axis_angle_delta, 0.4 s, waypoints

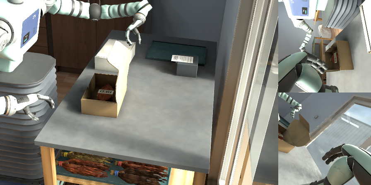R 370 -506 220, 44 37 -82, 62 53 57, 55, tips 12 5 105, 18 73 105, 3 73 105. L 569 219 193, 34 -48 -81, 68 72 -14, 42, tips 13 -12 104, 18 -67 105, 4 -67 105. Base. Camera 843 -1558 982, -11 85 -51, 99 16 4

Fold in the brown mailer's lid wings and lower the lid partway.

right position: 0.0 0.1 0.0; rotation: -0.35 -0.94 0.00 0.1; gripper: 5.5; thumb: 0.0 0.0 0.0; index: 0.0 0.0 0.0; middle: 0.0 0.0 0.0
left position: 0.0 0.1 0.0; rotation: -0.07 -0.65 0.76 0.2; gripper: 4.2; thumb: 0.0 0.0 0.0; index: 0.0 -0.1 0.0; middle: 0.0 0.0 0.0
base: -1.0 -6.2 0.6
